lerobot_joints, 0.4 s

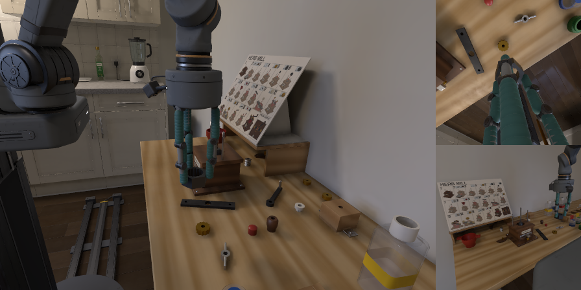R joints 63 -35 19 118 -14 49 -47, 408 -291 151, 0 -1 -100, 11 -99 1, 47. Torso joints 776. Base. Camera 303 -732 381, 31 88 -36, 95 -31 4
{"j1.pos": 63.3, "j2.pos": -35.1, "j3.pos": 19.2, "j4.pos": 117.8, "j5.pos": -13.6, "j6.pos": 49.4, "j7.pos": -47.2, "grip.pos": 37, "t1.pos": 776.0, "forward.pos": 0.0, "left.pos": 0.0, "turn_left.pos": 0.0}

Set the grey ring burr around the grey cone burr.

{"j1.pos": 53.2, "j2.pos": -35.3, "j3.pos": 10.9, "j4.pos": 108.7, "j5.pos": -19.4, "j6.pos": 70.7, "j7.pos": -41.3, "grip.pos": 29, "t1.pos": 776.1, "forward.pos": 0.0, "left.pos": -0.1, "turn_left.pos": 0.0}
